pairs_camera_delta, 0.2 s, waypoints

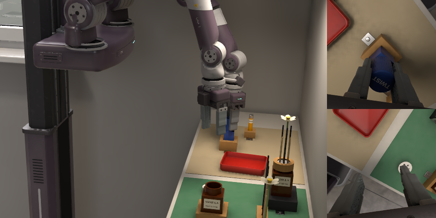R 149 55 1625, 3 95 31, 54 24 -80, 60. L 228 54 1875, -3 94 33, -41 -31 86, 33. Base. Camera 1596, 2 -95 -33

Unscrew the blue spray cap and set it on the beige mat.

R: position x=+0 y=+0 z=+0 | L: position x=+0 y=+0 z=+0 rotation rx=+1.0 ry=-25.0 rz=-8.8 grip=-33 | base forward=+0 left=+0 turn_left=+0.0
